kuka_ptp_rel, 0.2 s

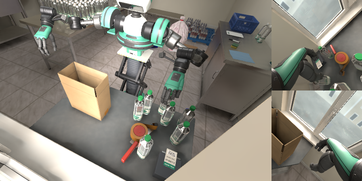R joints 51 71 -21 107 79 -74 12, 520 -331 361, 12 12 -99, 96 25 15, 54, tips 15 12 124, 24 82 125, 6 81 125, -10 40 66, -21 39 60. L joints 40 73 -13 108 67 -79 14, 509 402 326, 7 8 -99, -99 8 -6, 54, tips 15 -13 125, 24 -82 125, 6 -81 125, -10 -40 66, -21 -39 60. Torso joints 290. Base. Camera 969 400 792, -66 -23 -72, -41 91 8

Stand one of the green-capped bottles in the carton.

L: PTP_REL {A1 -1.73, A2 1.47, A3 -0.18, A4 -6.35, A5 -0.11, A6 3.06, A7 -8.78}
L: GRIP(53.5)
